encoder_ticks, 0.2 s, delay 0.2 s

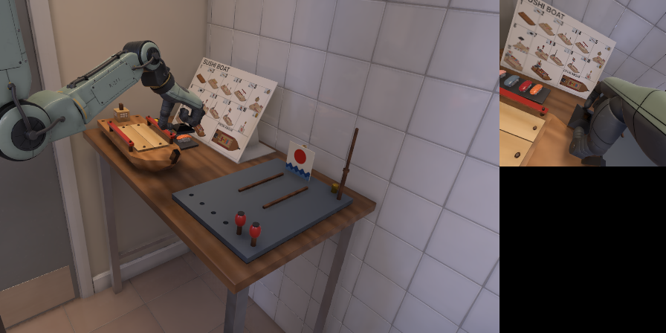R joints -43 -6 115 -13 -73 35, 434 307 982, -2 17 -98, 98 19 1, 31, tips 22 22 131, 22 91 133, 8 54 76, -14 52 68. Torso joints 820. Base. Camera 230 -644 1372, 38 80 -46, 92 -37 10
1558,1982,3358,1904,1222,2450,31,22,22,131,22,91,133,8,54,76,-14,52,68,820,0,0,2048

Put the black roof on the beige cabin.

1403,2051,3307,1828,1173,2583,16,22,28,131,22,85,132,8,54,76,-14,52,68,820,0,0,2048
